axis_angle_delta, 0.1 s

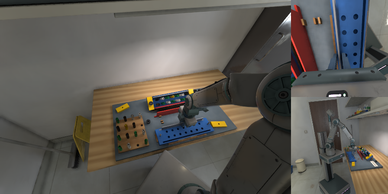R 358 219 54, 0 -1 -100, -59 -80 0, 15. Base. Head 40 50. Camera -18 200 671, 49 41 -77, 64 -77 0

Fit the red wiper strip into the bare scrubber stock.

position: 0.0 0.0 0.6
